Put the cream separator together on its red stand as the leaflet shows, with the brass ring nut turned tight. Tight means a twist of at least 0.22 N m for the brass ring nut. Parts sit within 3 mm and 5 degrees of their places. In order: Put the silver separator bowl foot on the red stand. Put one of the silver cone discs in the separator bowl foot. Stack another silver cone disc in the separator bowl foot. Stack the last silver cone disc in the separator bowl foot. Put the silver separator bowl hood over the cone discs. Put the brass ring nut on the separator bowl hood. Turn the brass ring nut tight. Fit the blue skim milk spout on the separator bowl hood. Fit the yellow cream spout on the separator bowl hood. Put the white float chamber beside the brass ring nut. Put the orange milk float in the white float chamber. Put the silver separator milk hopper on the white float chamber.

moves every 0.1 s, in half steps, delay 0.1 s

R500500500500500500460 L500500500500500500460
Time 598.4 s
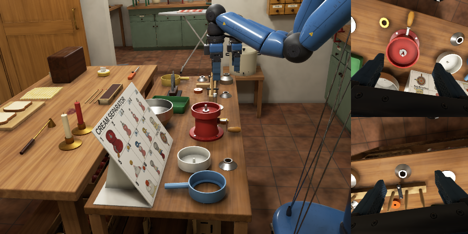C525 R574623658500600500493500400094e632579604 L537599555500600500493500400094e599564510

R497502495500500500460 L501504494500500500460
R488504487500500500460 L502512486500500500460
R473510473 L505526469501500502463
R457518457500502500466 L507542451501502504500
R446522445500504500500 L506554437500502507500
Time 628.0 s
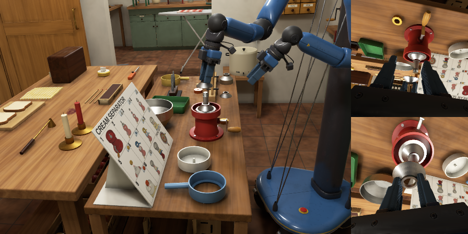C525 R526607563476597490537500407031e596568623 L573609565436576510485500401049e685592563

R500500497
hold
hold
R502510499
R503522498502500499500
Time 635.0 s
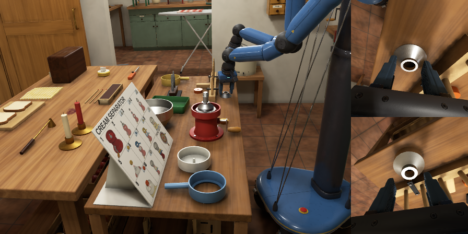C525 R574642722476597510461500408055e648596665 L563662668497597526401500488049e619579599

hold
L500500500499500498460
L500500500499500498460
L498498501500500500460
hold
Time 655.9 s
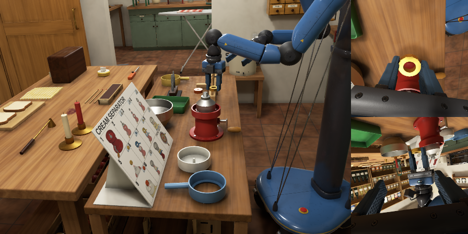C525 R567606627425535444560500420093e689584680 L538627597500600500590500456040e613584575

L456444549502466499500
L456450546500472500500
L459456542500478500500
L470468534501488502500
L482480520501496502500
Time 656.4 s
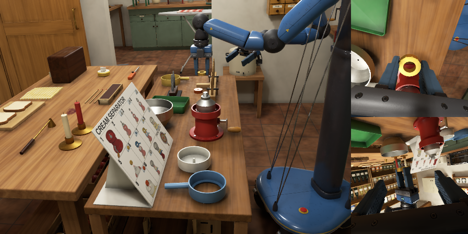C525 R567606627425535444560500420093e689584680 L526612610500600500599500483040e598572583

L493490507
hold
hold
L500500500
B500502500
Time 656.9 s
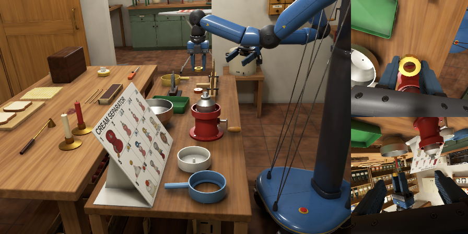C525 R567606627425535444560500420093e689584680 L523610612500600500599500485040e596569585

B500507500
B501518500
B502531500
B502542501
B503550501
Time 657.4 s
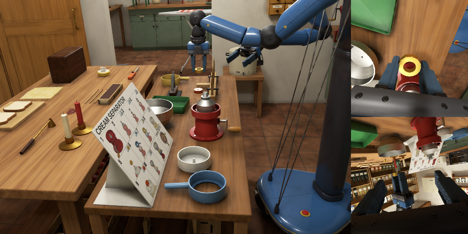C525 R568606621425534444560499420093e689584673 L524610607500600499599500485040e597569577

B503555501
B503556500
B503553500
B503548500
B502540500
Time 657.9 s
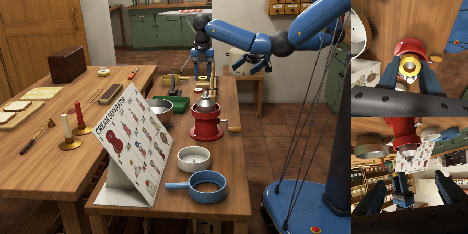C525 R570606589425535444560500420093e691584643 L526610574500600501599501485040e599569547

B501531500
B501520501
hold
hold
hold
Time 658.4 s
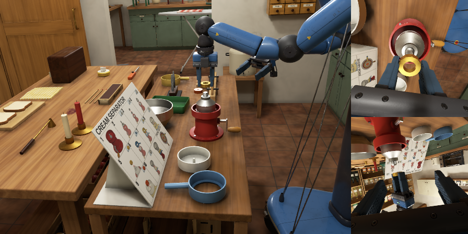C525 R571606573425535444560500420093e692584628 L527610558500600501599501486040e600569532

hold
hold
hold
hold
hold
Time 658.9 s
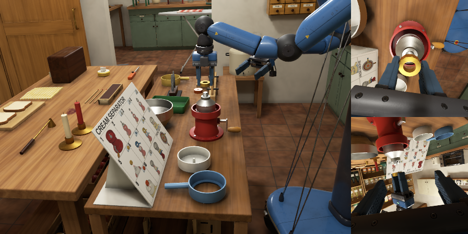C525 R571606575425535443560500420093e692584629 L527610560500600500599500485040e600569533

hold
hold
R491506501 L501502502
R478512496 L503506498
R460524492 L505508497
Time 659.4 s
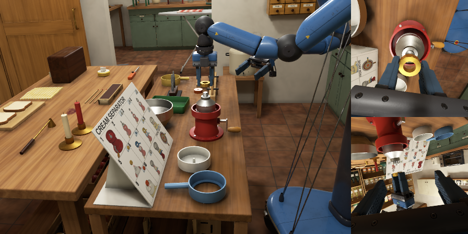C525 R570607575425535443560500420093e691585628 L527610560500600500599500485040e600570532

R441536490 L505506497
R427544491
R423546491
R427544491
R435538492
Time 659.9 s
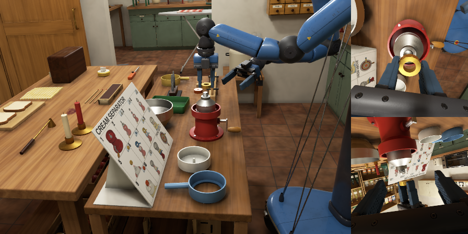C525 R553617572425534443560500420093e675592623 L527611560500600500599501485040e601571532

R455528495
R475516496
R490506497
R498500501
hold
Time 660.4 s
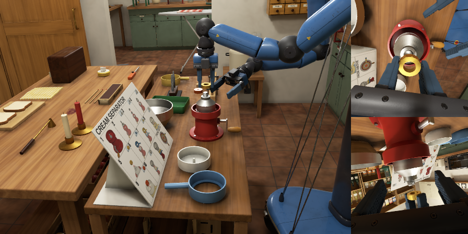C525 R542623571425535443560500420093e664595620 L527611560500600500599500485040e601571532

hold
R491504491 L498508501
R483510483 L494518502
R471514476 L496526501
R462518471 L497530500500498500500
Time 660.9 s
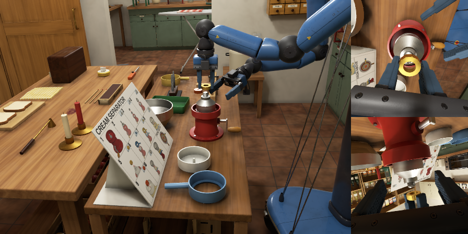C525 R540625569425535444560500420093e661595620 L527613560500600500599500485040e600570532

R458518469 L500526500
R461518469 L500520500500500500500
R467514474 L501514502
R476512480 L501506502
R484508487 L500504500
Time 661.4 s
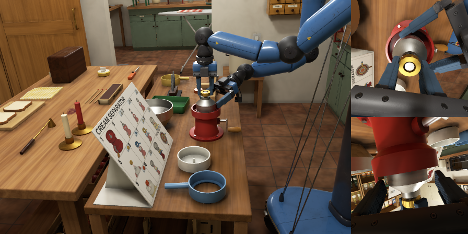C525 R529629561425535443560500420093e649597617 L527620560500600500599500486040e601571532

R487504492
hold
hold
R500500500500500500460
R500500500500500500460
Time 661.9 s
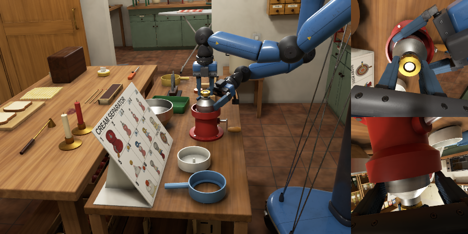C525 R526631559425535444560500420093e645597616 L527620560500600500599500486040e601571532

R500500500500500500460
hold
R500500497500498500460
R500500497500500500490
R500500497500500500490
